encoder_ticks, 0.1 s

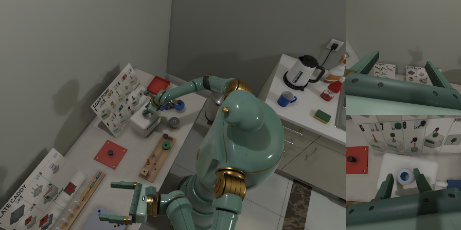R joints 28 44 -47 96 49 -73 -114, 505 -296 187, 52 -1 -86, -5 -100 -1, 48. L joints 13 82 31 135 -153 80 5, 424 411 748, 99 12 -7, 8 -92 -39, 110. Torso joints 527. Base. Camera 250 591 1578, 5 -54 -84, -98 -20 7
2368,2552,1518,3142,2600,1216,747,48,2192,2986,2404,3586,306,2960,2100,110,527,0,0,2048

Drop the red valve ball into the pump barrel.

2372,2552,1513,3203,2614,1157,786,45,2192,2984,2405,3585,306,2960,2098,110,527,0,0,2048
